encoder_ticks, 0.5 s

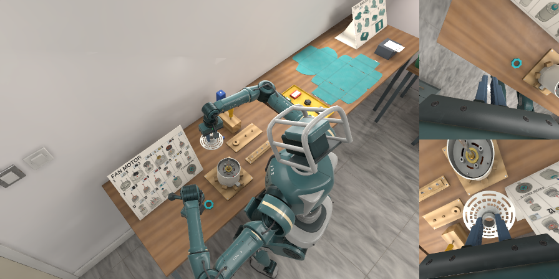R joints 99 18 -88 84 -82 96 -87, 485 -38 988, 1 0 -100, 44 90 0, 27. L joints 119 82 -101 128 -76 101 -127, 321 332 993, 1 0 -100, 10 -99 0, 9. Torso joints 337. Base. Camera -11 625 2147, 35 -46 -82, -83 -56 -4
3178,2248,1051,3001,1112,3140,1058,27,3404,2983,894,3508,1181,3197,602,9,337,0,0,2048

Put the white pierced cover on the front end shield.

3217,2216,1086,3234,1182,3132,1301,1,3404,2982,893,3508,1180,3196,602,9,337,0,0,2048
